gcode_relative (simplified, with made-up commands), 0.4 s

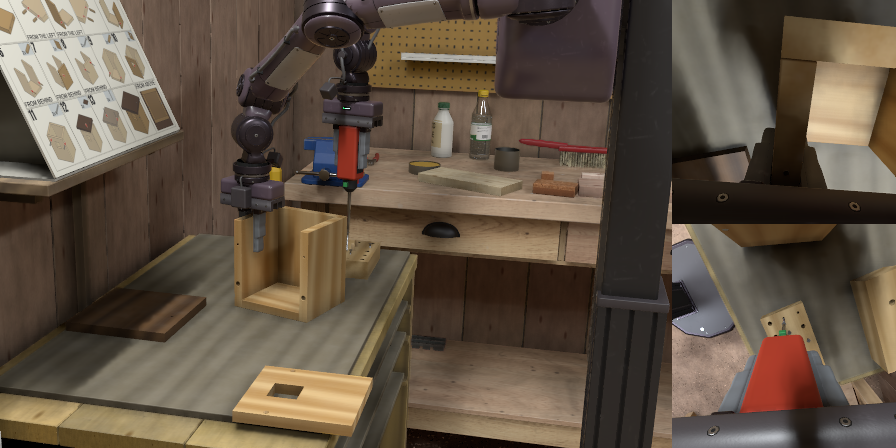R 428 -162 249, 1 2 -100, 97 -25 0, 42. L 562 41 122, 0 0 -100, -96 26 0, 16. Base. Camera 19 1569 595, 24 -94 -26, -97 -25 2

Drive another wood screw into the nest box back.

T1 G91 G1 X3.5 Y-12.2 Z9.5 A14.0 B-1.3 C0.0 S31.8
T2 G91 G1 X0.0 Y0.0 Z0.0 A0.0 B-0.1 C-0.1 S0.0
